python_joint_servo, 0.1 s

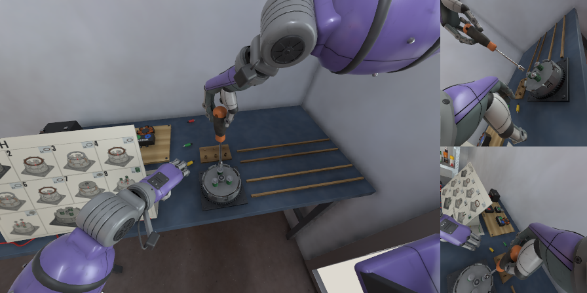R joints 135 54 -107 126 80 -56 45, 441 -102 291, 0 0 -100, 85 53 0, 24, tips 16 27 124, 24 67 125, 5 66 125, -10 43 56. L joints 23 31 -33 133 17 -60 -5, 409 48 97, 42 -3 -91, -59 75 -29, 70, tips 15 -4 125, 21 -89 125, 4 -89 125, -12 -90 122. Torso joints 489. Base. Camera 131 -20 540, 65 -17 -74, -25 -97 0
right.servo_j([2.348, 0.942, -1.872, 2.191, 1.394, -0.983, 0.791])
right.gripper.move(0.024)
right.move_thumb(0.016, 0.027, 0.124)
right.move_index(0.024, 0.067, 0.125)
right.move_middle(0.005, 0.066, 0.125)
right.move_ring(-0.010, 0.043, 0.056)
left.servo_j([0.402, 0.536, -0.573, 2.313, 0.300, -1.052, -0.092])
left.gripper.move(0.070)
left.move_thumb(0.015, -0.004, 0.125)
left.move_index(0.021, -0.089, 0.125)
left.move_middle(0.004, -0.089, 0.125)
left.move_ring(-0.012, -0.090, 0.122)
torso.move(0.489)
base.move(0.000, 0.000, 0.000)

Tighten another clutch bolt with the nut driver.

right.servo_j([2.289, 0.964, -1.827, 2.089, 1.667, -0.924, 0.289])
right.gripper.move(0.010)
right.move_thumb(0.019, 0.061, 0.110)
right.move_index(0.022, 0.049, 0.119)
right.move_middle(0.005, 0.051, 0.118)
left.servo_j([0.401, 0.535, -0.575, 2.309, 0.300, -1.051, -0.093])
left.move_thumb(0.015, -0.005, 0.125)
left.move_index(0.021, -0.090, 0.125)
left.move_middle(0.004, -0.090, 0.125)
